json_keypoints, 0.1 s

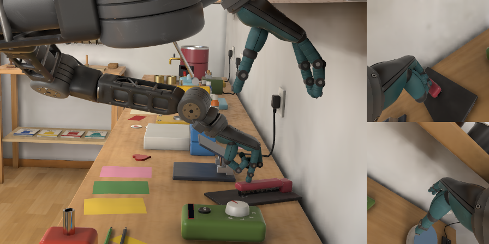R 531 10 345, 0 0 -100, 100 0 0, 96, tips 15 -12 123, 21 106 124, 4 106 125, -13 107 122. L 556 483 55, 18 2 -98, -98 0 -18, 0, tips 21 -44 80, 17 -47 124, 6 -44 74, -10 -40 66. Camera 385 -885 465, 1 98 -20, 100 0 3
{"right": {"points": [530.6, 9.7, 464.5, 472.7, 9.8, 344.5, 588.7, 9.9, 344.6], "thumb": [14.9, -12.0, 123.1], "index": [21.1, 105.6, 124.2], "middle": [3.9, 106.3, 125.3], "ring": [-12.6, 106.7, 121.6]}, "left": {"points": [535.0, 481.4, 172.8, 546.6, 483.2, 53.0, 566.3, 483.2, 56.5], "thumb": [20.6, -44.1, 80.2], "index": [17.4, -46.6, 124.0], "middle": [5.9, -43.9, 74.1], "ring": [-9.9, -40.3, 65.8]}}

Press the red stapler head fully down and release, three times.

{"right": {"points": [529.8, 9.2, 464.1, 471.8, 9.2, 344.1, 587.8, 9.3, 344.0]}, "left": {"points": [535.7, 481.3, 182.0, 546.4, 483.2, 62.0, 566.1, 483.2, 65.5], "thumb": [20.6, -44.1, 80.0], "index": [17.2, -48.4, 124.4], "middle": [6.1, -43.8, 74.7], "ring": [-9.9, -40.4, 65.7]}}
